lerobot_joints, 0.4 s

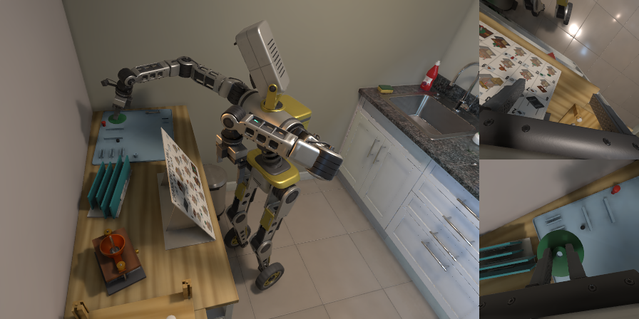R joints 113 64 -110 75 -95 77 42, 541 -497 229, 32 -19 -93, -52 -85 0, 23. L joints 131 45 -101 108 -57 98 -117, 365 172 343, 0 0 -100, 0 100 0, 110. Torso joints 479. Base. Camera 819 774 1047, -48 -58 -66, -81 57 8
{"right_j1.pos": 112.7, "right_j2.pos": 64.3, "right_j3.pos": -109.8, "right_j4.pos": 74.8, "right_j5.pos": -95.3, "right_j6.pos": 76.6, "right_j7.pos": 41.9, "right_grip.pos": 21, "left_j1.pos": 131.4, "left_j2.pos": 44.6, "left_j3.pos": -101.3, "left_j4.pos": 108.2, "left_j5.pos": -56.7, "left_j6.pos": 98.3, "left_j7.pos": -116.8, "left_grip.pos": 100, "t1.pos": 479.0, "forward.pos": 0.0, "left.pos": 0.0, "turn_left.pos": 0.0}

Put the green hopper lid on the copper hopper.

{"right_j1.pos": 112.8, "right_j2.pos": 64.2, "right_j3.pos": -109.8, "right_j4.pos": 74.9, "right_j5.pos": -95.4, "right_j6.pos": 76.6, "right_j7.pos": 42.1, "right_grip.pos": 1, "left_j1.pos": 131.5, "left_j2.pos": 44.8, "left_j3.pos": -101.3, "left_j4.pos": 108.4, "left_j5.pos": -56.7, "left_j6.pos": 98.4, "left_j7.pos": -116.8, "left_grip.pos": 100, "t1.pos": 479.0, "forward.pos": 0.0, "left.pos": 0.0, "turn_left.pos": 11.9}
